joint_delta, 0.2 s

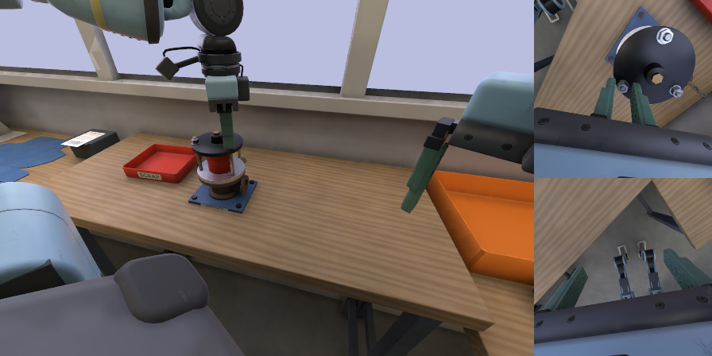R joints 153 9 -84 87 120 -101 82, 432 17 207, 0 0 -100, 0 -100 0, 110. L joints 28 135 10 107 134 -80 164, 425 400 169, 0 0 -100, 58 81 0, 22. Torso joints 320. Camera 203 63 356, 57 58 -58, 71 -70 0

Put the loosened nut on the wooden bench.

R500500500500500500500500 L484452550502459463286500
